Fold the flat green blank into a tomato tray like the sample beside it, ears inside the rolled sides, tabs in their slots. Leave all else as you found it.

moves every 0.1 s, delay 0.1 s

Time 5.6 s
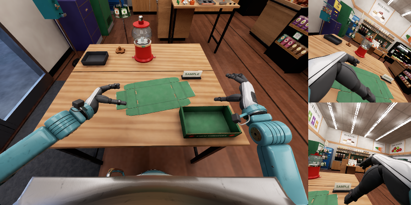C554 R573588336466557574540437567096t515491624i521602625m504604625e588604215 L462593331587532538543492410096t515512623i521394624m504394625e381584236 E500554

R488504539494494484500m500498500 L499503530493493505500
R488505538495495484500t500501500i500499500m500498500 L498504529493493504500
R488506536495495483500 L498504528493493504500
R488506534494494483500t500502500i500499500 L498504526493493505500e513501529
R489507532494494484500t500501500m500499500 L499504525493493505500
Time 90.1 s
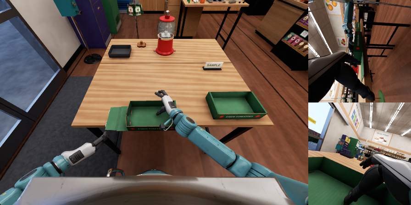C554 R504628341451574546497445584096t515489623i521606624m504607625e582605250 L429636292496564577409529470094t515508624i521398626m504399625e384572195 E500554

L497535505511500511500e541535491
L499525510508500507500
L500513515503500503500
L499505521
L499503526
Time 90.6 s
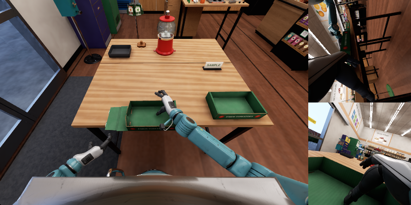C554 R504628341451574546497445584096t515489623i521606624m504607625e582605250 L428649298488551585406521474096t515509624i521398625m504398625e400587193 E500554

L500501520
hold
hold
hold
L496485503t500499500
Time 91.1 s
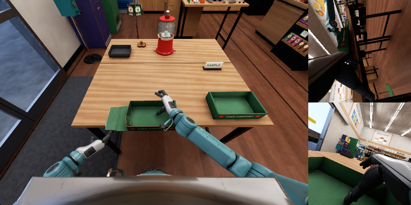C554 R504628341451574546497445584096t515489623i521606624m504607625e582605250 L428649304488552585406521474096t515509624i521398625m504398625e397590199 E500554

L494470505499501500500t500497501m500501500
Rt494489494 L496463506497503499500t500490502i500504501m500503500
L502462506495504498500t500483503i499509502m500506500
L509464507494505498500t500474502i499516503m499509500
L515467509493506497500t501476500i499516502m499508500
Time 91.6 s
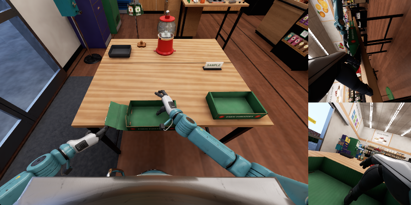C554 R504628342451574547497445584096t515489623i521606624m504607625e582605250 L427635305491555583405521476082t515499626i521402627m505402626e384578203 E500554

Rt495489495 L519471513492507496500t501479498i500514501m499507500
L521474516492508495500t501490497i500508499m499505500
Rt495490495 L521480518493508494500t499512498i501500497m499508500
L521485519494507493500
L520490519495506493500t499517499i501493498m500501499
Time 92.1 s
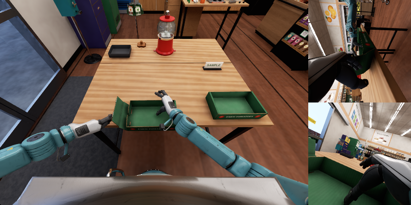C554 R504628341451574547497445584096t515489623i521606624m504607625e582606250 L438620313508567574404526487046t516480625i521420627m504417626e369562225 E500554

L521493519496506492500t500514499i500490499m500492499
Rt495491496 L524495519496506491500t500503500i500499500m500497500
L530497519497505489500t500504500i500497500m500494500
L533500518499504487500t500499500i500501500m500497500
Rt495492496 L527503513501502485500
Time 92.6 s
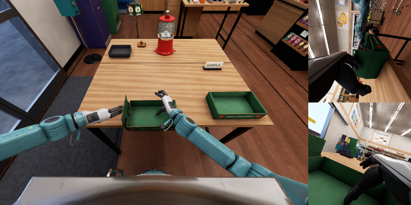C554 R504628341451574547497445584096t515489623i521606624m504607625e582606250 L452617322527568568410542494065t515494624i521414626m504413625e370564242 E500554

L518504508503499484500t500496500i500503500m500504500
L511507503505497484500t500494500m500502500
L507510501506495484500t501486500i500504500m500505500
Rt495492496 L506513501507493484500t501477497i500511499m500508499
L507514501507492484500t501479496i500512498m500510499
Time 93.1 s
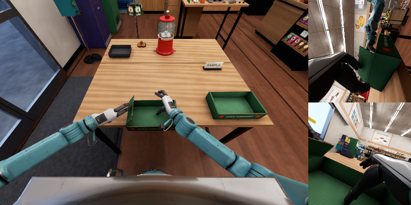C554 R504628341451574547497445584096t515490623i521606624m504607625e582606250 L461619325543552573426567495050t516483624i521422625m504416625e381584237 E500554

Rt495493496 L513513502506492486500t501485497i500511498m500510499
L517511503504493489500t499514502i501493501m500500501
Rt495494496 L512508503502495494500i501488502
Lt499518502i502486502
R501507499t496493497 Lt501510501i502492501
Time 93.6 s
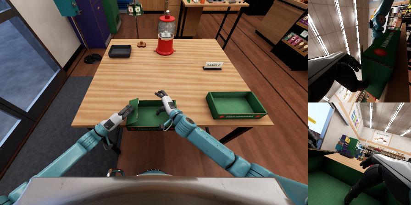C554 R504628341451574547497445583096t515491623i521606624m504607625e582606249 L466623326544537582443582494045t515482624i520421625m504422625e399599228 E500554

Lt500504500
L501501501500500502500t500499500i501499500
L503501502498503508500i501501499
L505502504495505513500i501502499
R500508500 L505502504493506516500i501503500
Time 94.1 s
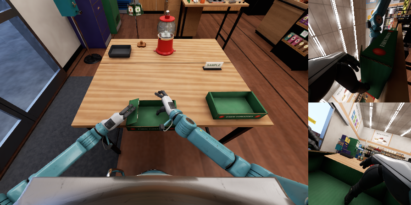C554 R504628341451573547497445583096t516491623i521606624m504607625e582606249 L467623327543542580436577494052t515486624i521417625m504422625e397599230 E500554

L504503503493506517500
L504503503494506516500t500496500i500502500m500501500
R501509499 L504503503494505516500t501493500i499504500m500502500
L504504503494505516500
L504504502493505516500t501493500i500504500m500503500
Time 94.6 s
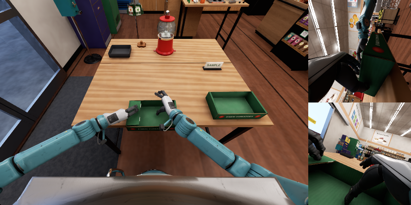C554 R504628341451574547497445583096t516491623i521606624m504607625e582606249 L469625328535562570416554494047t515484624i521420625m504423625e385587244 E500554

L504505502493504516500
L504506502492503516500i501503500m500502500
R501510500 L504509502492502515500t501495499
L503511502492502515500t502495499
L502513501491502514500t501493499i500504500m500503500
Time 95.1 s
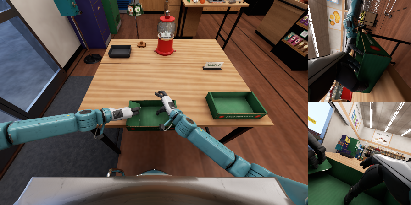C554 R504628341451574547497445584096t516491623i521606624m504607625e582606249 L469629328518578560404527493041t514480624i521424625m504426625e380567266 E500554

L501513501491502514500
R500510499 L500511501493501515500i500505499m500503499e518471535
L499508501495500515500t502494499i500505499m500503499
L499505500497500510500t501493499i500505499m500503499
Rt495492496 L499502500t501494499i500505500m500503500
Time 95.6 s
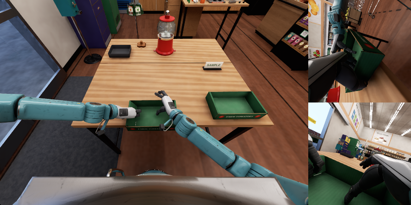C554 R504628341451574546497445584096t516492623i521606624m504607625e582606249 L468633328497586551400501493031t515474623i521428625m504430624e387553284 E500554

L498501501499502501500t501493499i500506499m500503500
R500510500 L496500503500503500500t501493499i500507499m500504500
L495500503500503500500t501492498i500508498m500504499
L495500504500503499500t500492499i500508499m500505499
L495500504500503500500t500492498i500510498m500506498
